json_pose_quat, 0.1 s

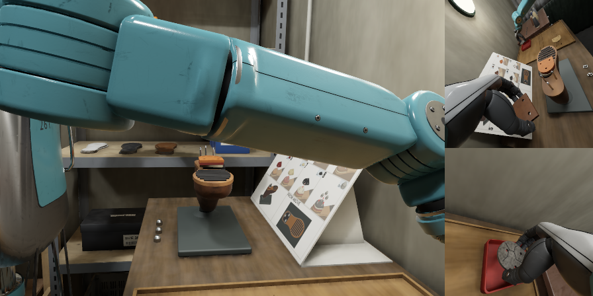R 625 -521 86, 0 0 -100, 73 -68 0, 55, tips 16 9 124, 21 78 125, 4 79 125. L 529 196 227, 0 0 -100, -45 89 0, 53, tips 15 -10 124, 24 -78 126, 6 -78 125. Base. Camera 308 -702 314, 24 96 -15, 97 -24 2
{"right": {"position": [0.625, -0.521, 0.086], "rotation": [0.002, -0.917, -0.398, 0.000], "gripper": 0.055, "thumb": [0.016, 0.009, 0.124], "index": [0.021, 0.078, 0.125], "middle": [0.004, 0.079, 0.125]}, "left": {"position": [0.529, 0.196, 0.227], "rotation": [0.000, -0.234, 0.972, 0.000], "gripper": 0.053, "thumb": [0.015, -0.010, 0.124], "index": [0.024, -0.078, 0.126], "middle": [0.006, -0.078, 0.125]}, "base": [0.000, 0.000, 0.000]}

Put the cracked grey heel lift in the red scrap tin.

{"right": {"position": [0.625, -0.525, 0.086], "gripper": 0.040, "thumb": [0.017, 0.019, 0.124], "index": [0.021, 0.072, 0.125], "middle": [0.004, 0.075, 0.125]}, "left": {"gripper": 0.038, "thumb": [0.016, -0.021, 0.124], "index": [0.023, -0.072, 0.124], "middle": [0.006, -0.072, 0.124]}}
